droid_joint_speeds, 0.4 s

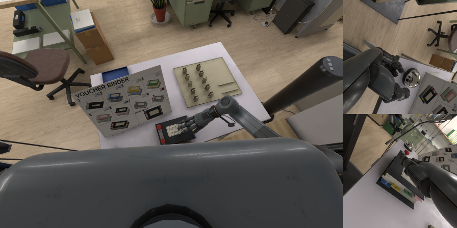R joints -4 39 -29 79 -91 68 67, 321 -159 758, -3 18 -98, -24 95 18, 29, tips 58 103 74, 33 143 96, 6 155 99, -22 144 97. L joints -59 46 -42 86 -115 -57 -49, 58 297 800, 100 -6 -2, 0 -40 92, 37, tips 17 -19 123, 26 -72 125, 6 -74 124, -13 -40 67. Torso joints 771. Base. Head -4 68. Camera 107 -4 1500, 37 -2 -93, -7 -100 0

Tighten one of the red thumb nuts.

[0.07, -0.13, -0.04, -0.31, 0.00, -0.05, -0.21, 0.70, 0.000, 0.000, 0.000, 0.000, 0.000, 0.000, 0.000, 0.000, 0.000, 0.000, 0.000, 0.000, 0.24, 0.42, -0.32, 0.54, 0.30, -0.26, 0.19, 0.63, 0.000, 0.011, 0.001, -0.001, -0.009, 0.001, 0.000, -0.007, 0.001, 0.000, 0.000, 0.002, -0.002, 0.000, 0.000, 0.000, 0.00, 0.00]
